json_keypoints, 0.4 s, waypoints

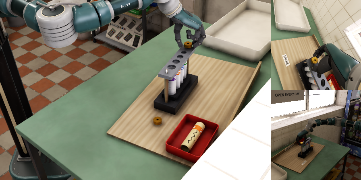R 688 -243 180, -2 -1 -100, 100 7 -2, 32, tips 15 23 124, 23 70 125, 6 70 125, -10 41 62, -21 40 57. Base. Camera 530 -1219 748, -3 79 -61, 100 -1 -5
{"arm": {"points": [690.9, -241.3, 299.6, 662.2, -244.8, 180.2, 714.5, -241.0, 179.0], "thumb": [15.1, 22.8, 124.2], "index": [23.1, 70.1, 124.9], "middle": [6.1, 70.4, 125.4], "ring": [-10.0, 40.7, 61.8], "little": [-21.5, 39.8, 56.6]}, "base": [0.0, 0.0, 0.000]}

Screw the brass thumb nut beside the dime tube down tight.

{"arm": {"points": [690.6, -241.8, 299.5, 674.4, -257.0, 179.8, 703.4, -227.6, 179.3], "thumb": [15.1, 28.8, 124.2], "index": [23.7, 64.6, 124.9], "middle": [6.1, 64.0, 125.0], "ring": [-10.0, 39.8, 66.6], "little": [-21.1, 38.9, 59.6]}, "base": [0.0, 0.0, -0.001]}
